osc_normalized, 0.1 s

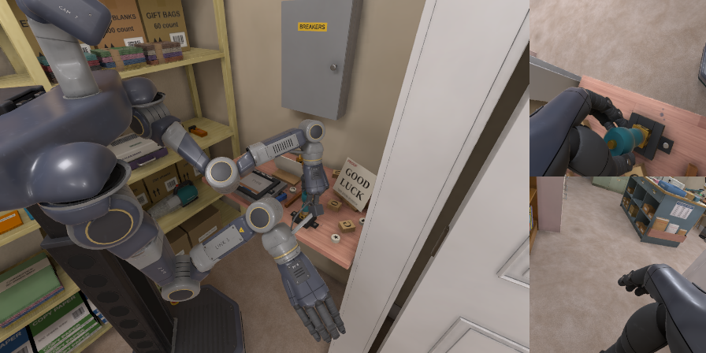R 461 -320 133, 33 -9 -94, 14 -98 14, 96, tips 15 -12 123, 21 106 124, 4 106 125, -13 107 122, -28 104 102. L 552 51 116, -1 34 -94, -3 94 34, 31, tips 16 -23 124, 24 -68 125, 5 -70 125, -10 -43 56, -22 -42 51. Base. Camera 304 -566 672, 14 80 -58, 98 -19 -4

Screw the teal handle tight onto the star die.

[0.000, 0.000, 0.000, 0.000, 0.000, 0.000, -1.00, 0.000, 0.000, 0.000, 0.000, 0.000, 0.000, 0.000, 0.000, 0.000, 0.000, 0.000, 0.000, 0.000, 0.000, 0.000, 0.002, 0.003, 0.006, 0.003, -0.002, 0.019, 0.66, -0.006, 0.086, 0.040, 0.005, -0.044, 0.016, 0.000, -0.047, 0.021, 0.000, 0.000, 0.000, 0.000, 0.000, 0.000, 0.000, 0.000, 0.000]
